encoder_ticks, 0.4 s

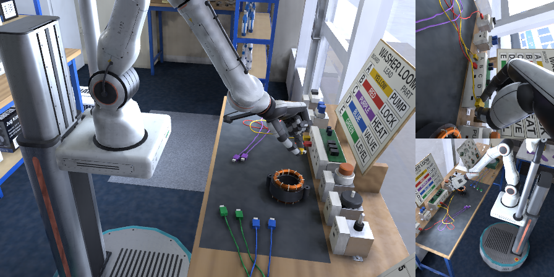R joints 4 13 133 -55 -35 0, 626 54 969, 57 -18 -80, 40 91 8, 4, tips 22 49 176, 23 84 178, 9 64 89, -15 61 80, -31 59 72. Torso joints 573. Base. Camera 434 -894 1555, -9 85 -52, 99 12 3
2097,2198,3559,1423,1647,2047,4,22,49,176,23,84,178,9,64,89,-15,61,80,-31,59,72,573,0,0,2048

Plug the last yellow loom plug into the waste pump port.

2225,2295,3397,1080,1421,2322,0,25,75,167,27,59,168,9,64,89,-15,61,80,-30,59,72,573,0,0,2048
